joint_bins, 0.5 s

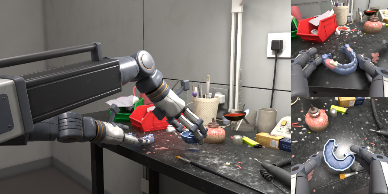R joints -12 98 200 -23 -64 117, 800 -91 59, 61 -22 -76, -22 -97 10, 62, tips 0 -44 146, 12 32 146, -12 39 147. L joints -12 82 64 -58 -20 145, 750 91 19, 95 9 -31, 5 -99 -12, 81, tips 0 46 146, 12 -59 146, -12 -46 147. Torso joints 415. Camera 197 -592 285, 65 75 -16, 76 -66 0

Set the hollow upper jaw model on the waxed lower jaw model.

135 130 112 181 144 43 91 128 131 127 128 126 127 128 125 127 128 128 128 128 128 128 134 128 128 128 128 128 128 128 128 128 128
